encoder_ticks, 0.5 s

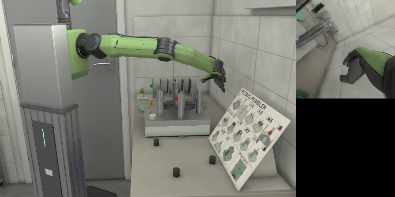R joints -30 92 57 33 60, 466 -696 970, 43 -32 -84, 86 42 28, 36, tips 15 22 124, 24 72 125, 6 73 125, -10 40 66. Torso joints 678. Base. Camera -993 -962 1360, 86 42 -30, 44 -90 -2
1706,3095,2692,2423,2732,36,15,22,124,24,72,125,6,73,125,-10,40,66,678,0,0,2048

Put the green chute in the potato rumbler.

1705,3102,2686,2435,2739,36,15,21,124,24,72,125,6,73,125,-10,40,66,619,0,0,2048
